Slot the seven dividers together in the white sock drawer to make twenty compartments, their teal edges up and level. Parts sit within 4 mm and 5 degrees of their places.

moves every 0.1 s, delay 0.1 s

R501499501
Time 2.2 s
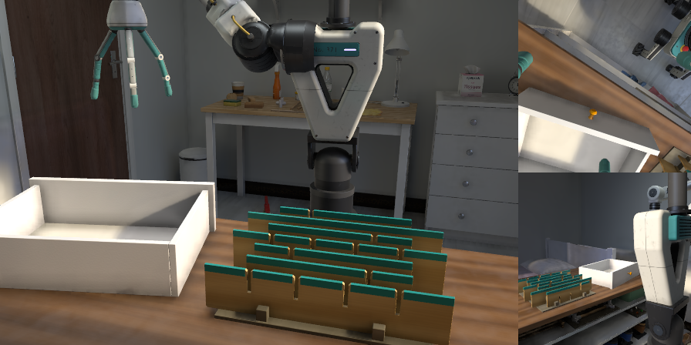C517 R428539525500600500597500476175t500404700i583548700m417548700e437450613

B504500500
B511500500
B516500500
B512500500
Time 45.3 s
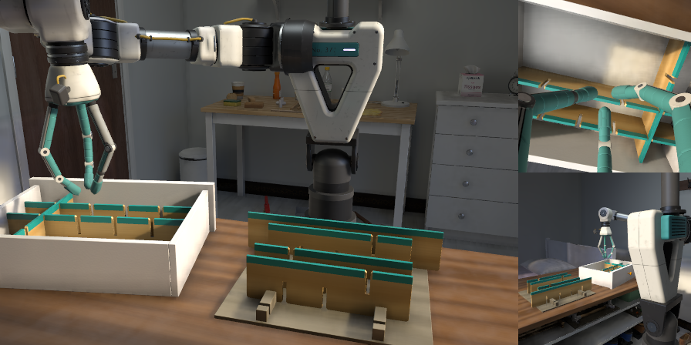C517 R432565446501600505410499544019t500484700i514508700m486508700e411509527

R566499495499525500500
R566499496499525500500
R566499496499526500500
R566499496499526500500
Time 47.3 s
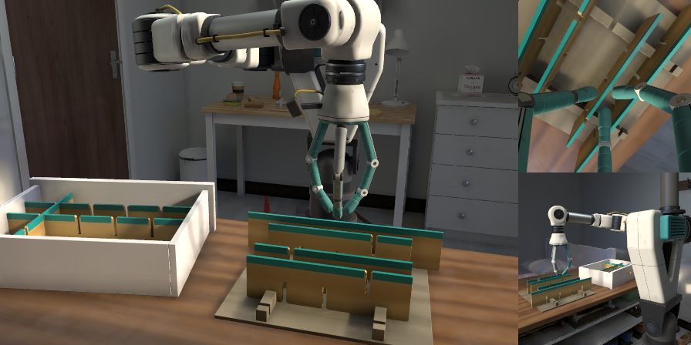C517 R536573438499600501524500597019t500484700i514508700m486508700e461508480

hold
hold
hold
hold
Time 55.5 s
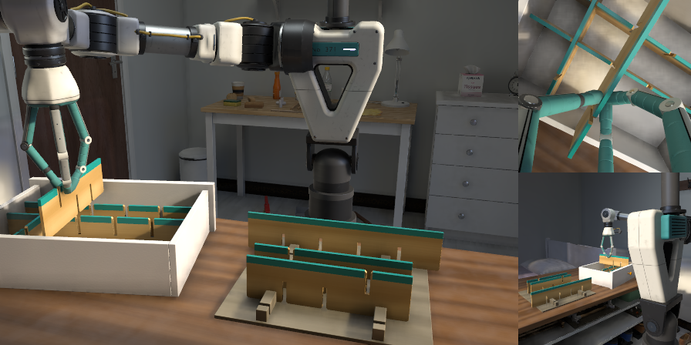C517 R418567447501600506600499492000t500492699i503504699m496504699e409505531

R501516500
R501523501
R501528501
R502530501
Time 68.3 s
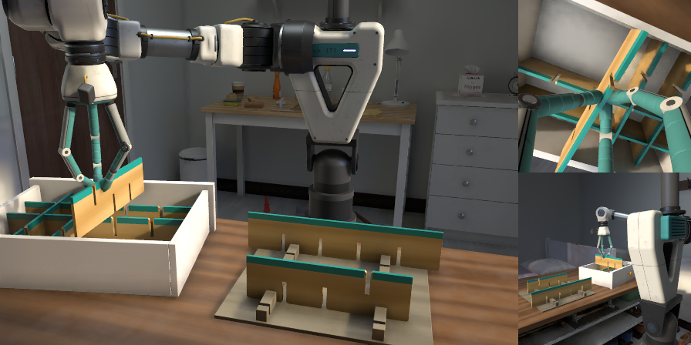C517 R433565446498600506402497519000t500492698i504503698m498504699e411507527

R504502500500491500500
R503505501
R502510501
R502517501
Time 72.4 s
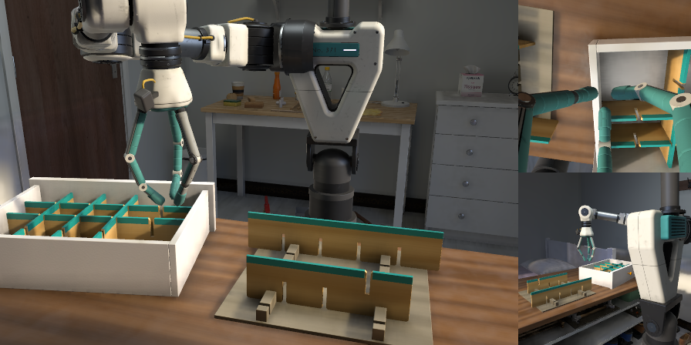C517 R471566431501600504427498568019t500484699i513508699m486508699e427505505

R549499482499525500500
R549499482499525500500
R549499483499525500500
R549500482499526501500
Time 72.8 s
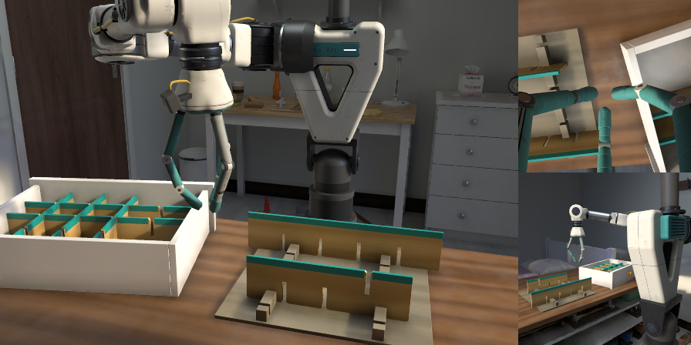C517 R485566426502600503446498584019t500484699i513508699m486508699e436505496

R549501482499526501500
R549502482499526501500
R549504482498526501500
R548506483498526501500
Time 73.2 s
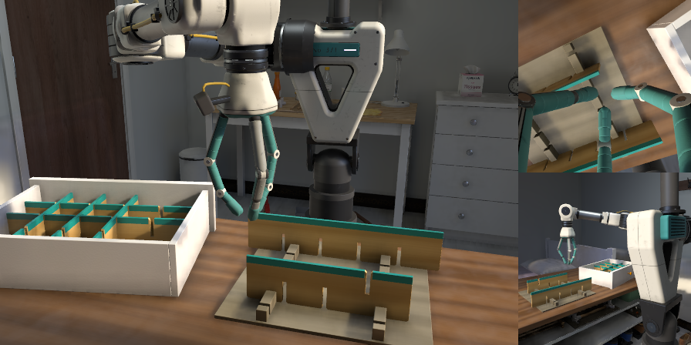C517 R500566420501600502473498596019t500484699i513508699m486508699e448505488

R548508483499525501500
R547509483499525500500
R547511482499525500500
R547513482499524501500
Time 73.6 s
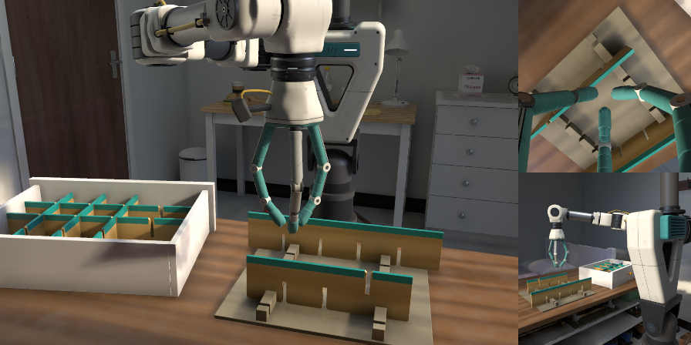C517 R516569414501600501502499600019t500484699i513508699m486508699e460506481

R546514483499522501500
R540513486500516501500
R531510490499510500500
R519506495
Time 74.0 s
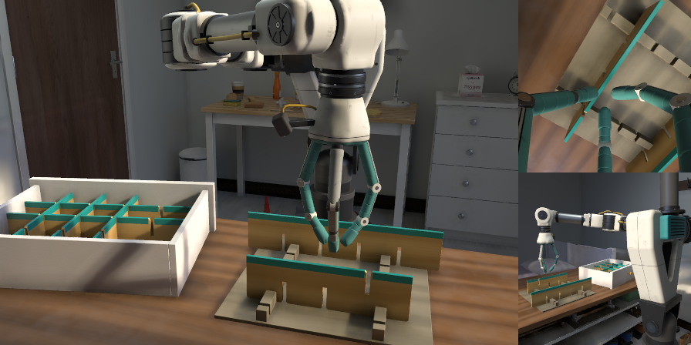C517 R531574408500600501526499597019t500484699i513508699m486508699e474507476

R509502498
hold
hold
hold
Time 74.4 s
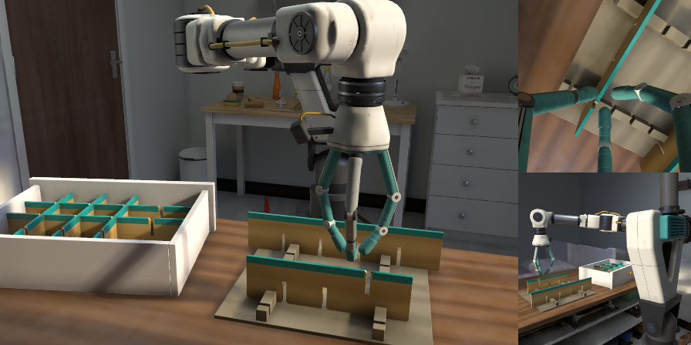C517 R533575407500600500527500596019t500484699i513508699m486508699e476508476

hold
hold
hold
R500499501
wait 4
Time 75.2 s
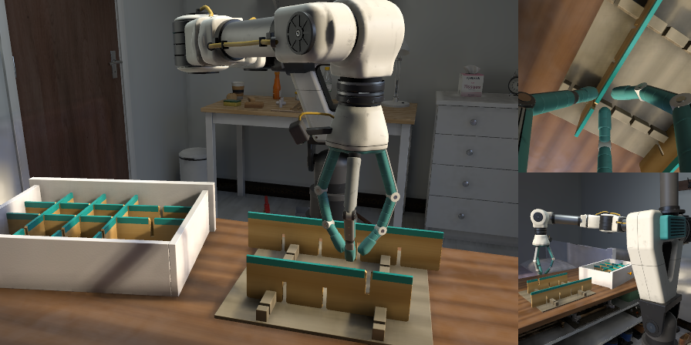C517 R532575407500600500527500596019t500484699i513508699m486508699e475508476

R502505501
R502510502
R502518502501500501500
R502521502
R502521501
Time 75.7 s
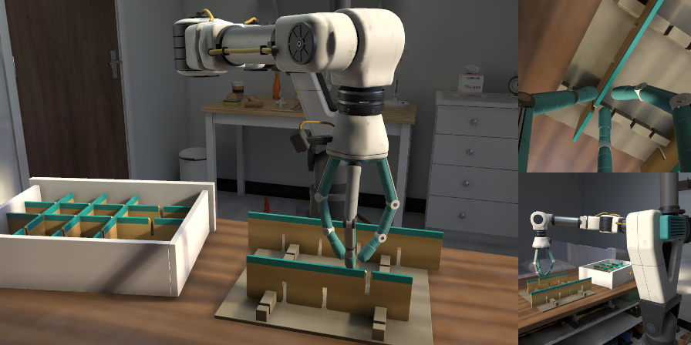C517 R533580407500600500527500596019t500484699i513508699m486508699e476510476

R502517501
R501510501
hold
hold
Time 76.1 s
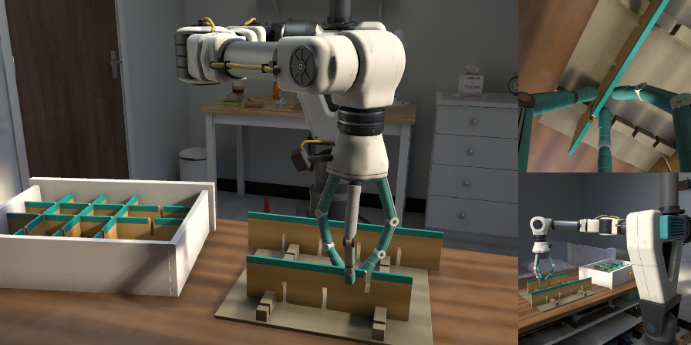C517 R533584407499600501527500596019t500484699i513508699m486508699e476513476

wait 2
Rt500505500i497498500m504497500
hold
Rt500505500i497498500m504498500
Rt500505500i497498500m504498500
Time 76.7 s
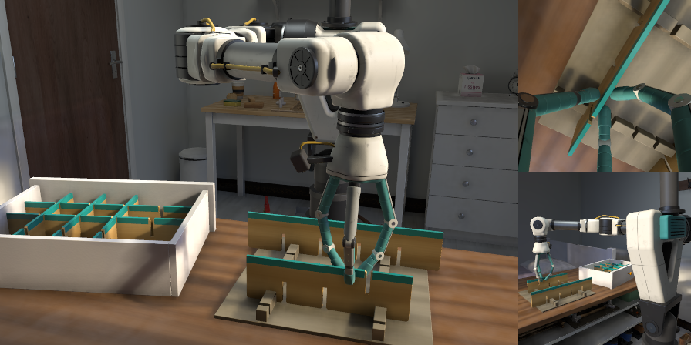C517 R533585407499600501527500596011t500489700i511506699m490506699e476513476

Rt500505500i497498501m504498500
Rt500499500i501500501m504497500
Rm505496500
Rt500499499m505496499
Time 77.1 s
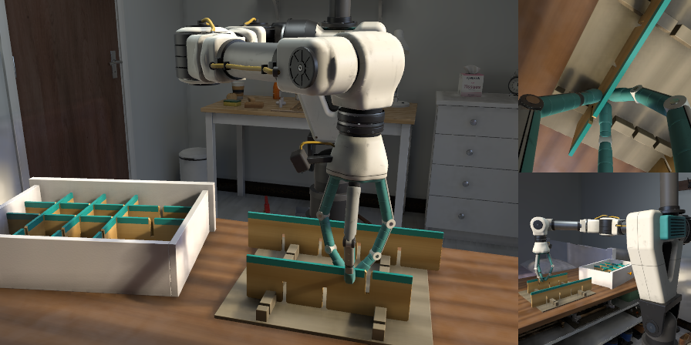C517 R533584407499600500527500596008t500489700i510506700m493505700e476513476

Rt500509498i491495497m506495497
Rt500520493i478488491m516489491
Rt500528488i469482484m527482484
Rt500528487i469481482m530479481
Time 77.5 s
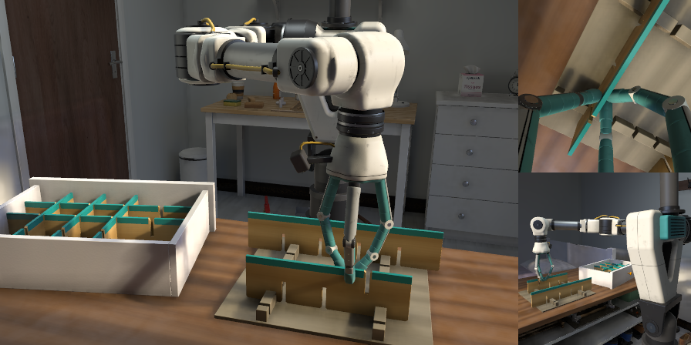C517 R533585407499600501527500596001t500492699i505504699m497504699e476513476

R501495501
R501488501
R501475501
R502461501m529478481
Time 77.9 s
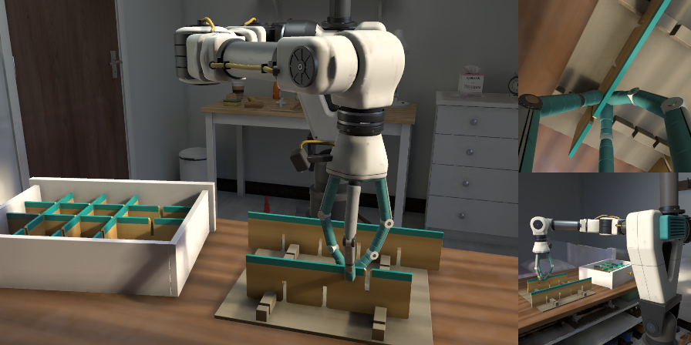C517 R533583407499600501527500596000t500493699i504504698m497504699e476511476

R501447501
R499438502i470481482m531480481
R491436506500502500500
R479442512500507500500
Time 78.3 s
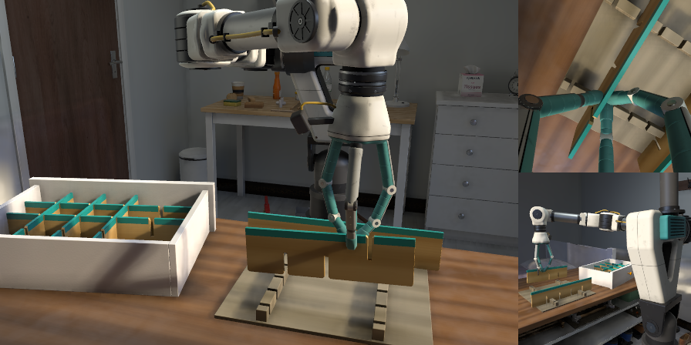C517 R532566407500600500527500596000t500493699i504504698m497504699e476502476

R466454518500514501500
R456467522501519501500
R451478525501522501500
R448487526501523501500
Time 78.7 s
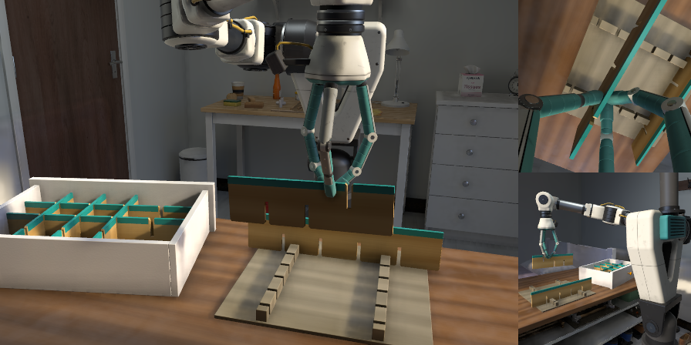C517 R521552413499600500541500591000t500493699i504505698m497505699e464496481

R447493527501524501500
R447496527501524501500
R447498527502524501500e455500527
R447498527502524501500
